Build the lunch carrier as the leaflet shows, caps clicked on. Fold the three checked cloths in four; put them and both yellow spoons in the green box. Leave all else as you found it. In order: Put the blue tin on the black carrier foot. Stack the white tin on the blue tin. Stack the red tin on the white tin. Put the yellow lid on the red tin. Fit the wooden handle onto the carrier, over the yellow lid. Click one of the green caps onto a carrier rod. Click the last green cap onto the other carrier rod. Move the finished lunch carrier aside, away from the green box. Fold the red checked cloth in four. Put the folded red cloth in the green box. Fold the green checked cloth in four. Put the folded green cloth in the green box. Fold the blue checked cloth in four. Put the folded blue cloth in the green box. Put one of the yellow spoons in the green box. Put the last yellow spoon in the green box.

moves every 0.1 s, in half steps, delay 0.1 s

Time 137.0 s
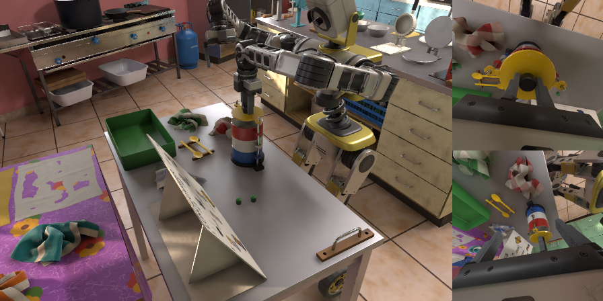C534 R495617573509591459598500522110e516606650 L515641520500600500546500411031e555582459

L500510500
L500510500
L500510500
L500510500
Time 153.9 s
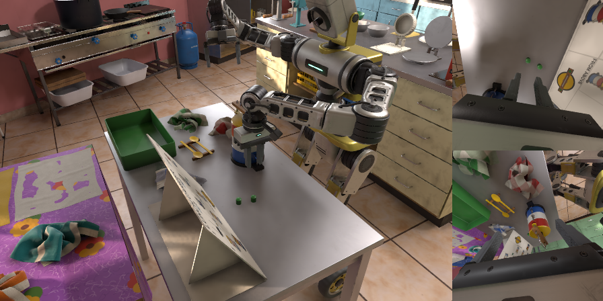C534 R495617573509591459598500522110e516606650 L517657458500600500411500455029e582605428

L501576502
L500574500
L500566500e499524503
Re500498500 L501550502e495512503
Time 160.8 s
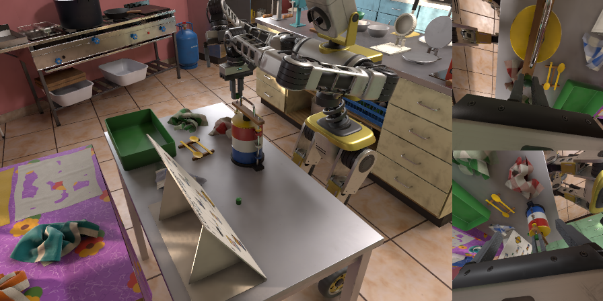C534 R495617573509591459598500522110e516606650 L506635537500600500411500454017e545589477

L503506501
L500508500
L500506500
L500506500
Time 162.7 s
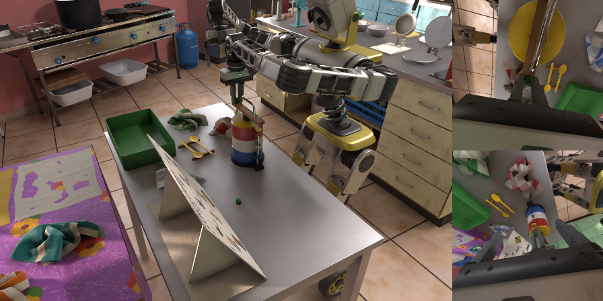C534 R495616573509591459598500522110e516606650 L506639537500600500411500454017e545592476

L502520499
hold
L502522499
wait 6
L502520499
L502518499
hold
L502516499
hold
hold
L502512499
L502508499
L502504499
L502502499
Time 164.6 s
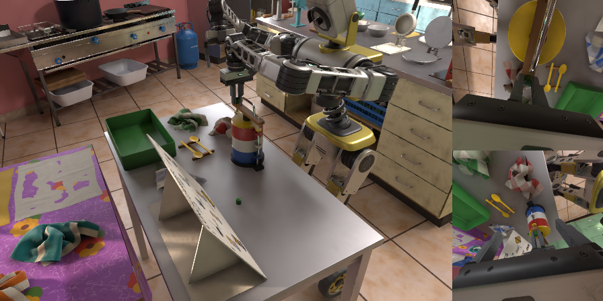C534 R495617573509591459598500522110e516606650 L506639537500600500411500454017e545592476

L502498499
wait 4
L502496499500500500514
hold
hold
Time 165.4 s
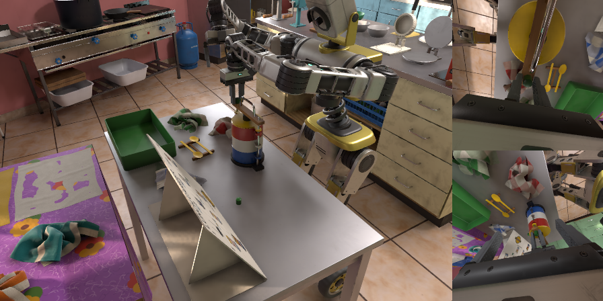C534 R495616573509591459597500522110e516606650 L506639536500600500411500454031e545592476

hold
L498502501
hold
hold
hold
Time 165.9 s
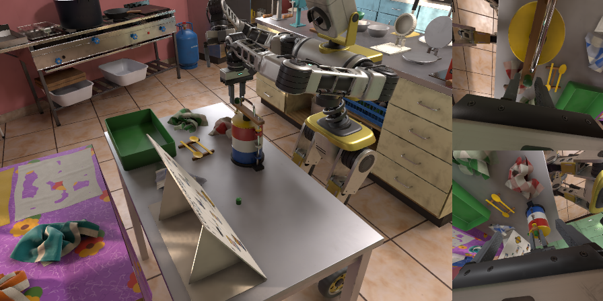C534 R495617573509591459598500522110e516606650 L506639537500600500411500454031e545592476

L500490500
L500478500
L500462500
L499450498
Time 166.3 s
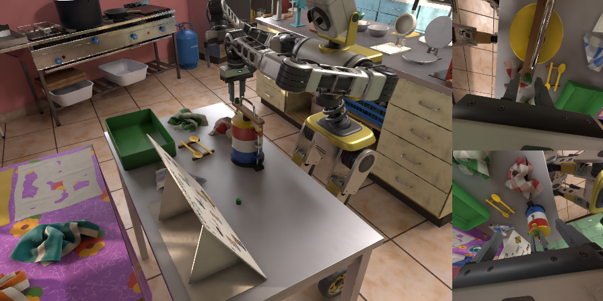C534 R495617573509591459598500522110e516606650 L506636536500600500411500454031e545591476

L499450487
L497460469499500498500
L496476444
L493492424
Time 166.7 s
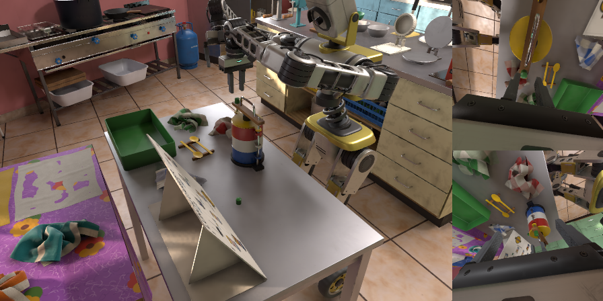C534 R495617573509591459598500522110e516606650 L506626532500600500411500454031e546586475

L493502413500502500500e525504437
L492506408e527504438
L494508407e528510440
L494512407e527514445
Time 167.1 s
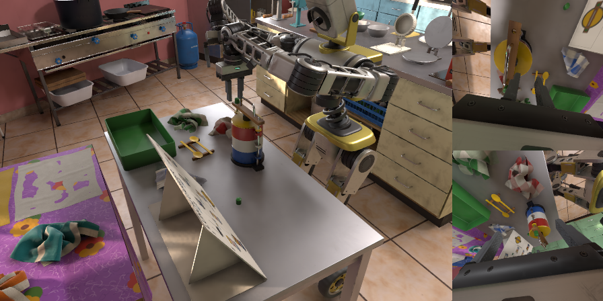C534 R495617573509591459598500522110e516606650 L504626513500600500411500455031e551587463

L496522411e530518446
L498532414e529518451
L501540419e530524453
L505548421
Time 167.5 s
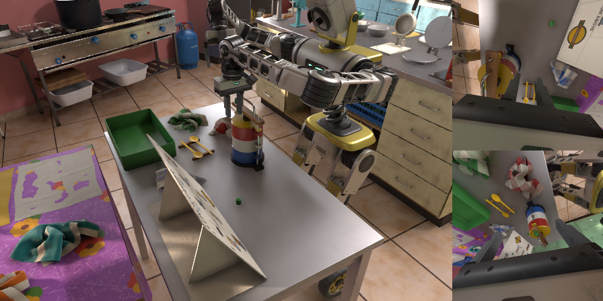C534 R495617573509591459598500522110e516606650 L503632493500600500411500455031e557591451

L505552421
L505554421
L505554424
L506554426
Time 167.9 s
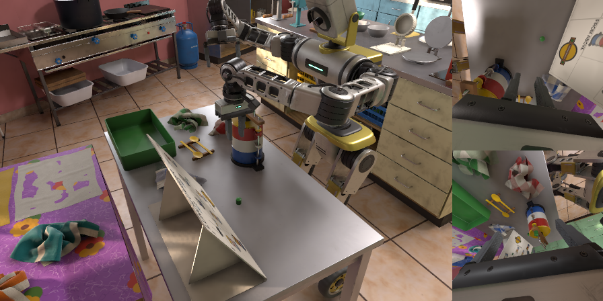C534 R495617573509591459598500522110e516606650 L504643476500600500411500455031e564598441

L504556431
L503560441
L503566456e517526485
Re500498500 L503570470e511524491
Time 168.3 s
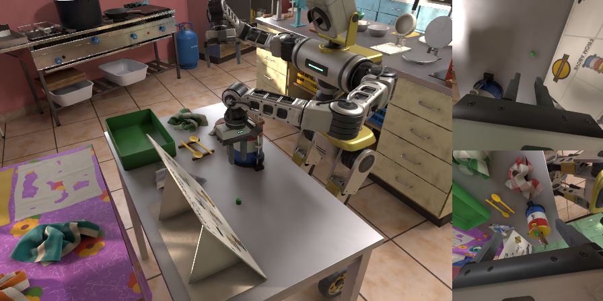C534 R495617573509591459598500522110e516606650 L505656462500600500411500455031e570605435

L502574480
L499576484
L500572486
L501566487
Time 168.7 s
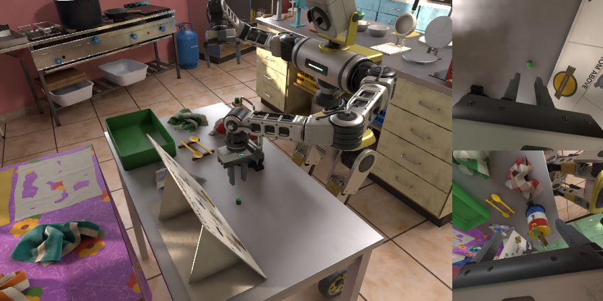C534 R495617573509591459598500522110e516606650 L505672457501600500411500455031e572611434

L499548491
L499530494
L501516497
hold
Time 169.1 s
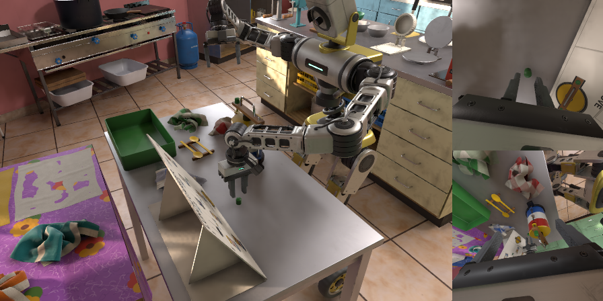C534 R495617573509591459598500522110e516606650 L505682456500600500411500455031e573617434

hold
hold
L500504500
L500510500
L502518499
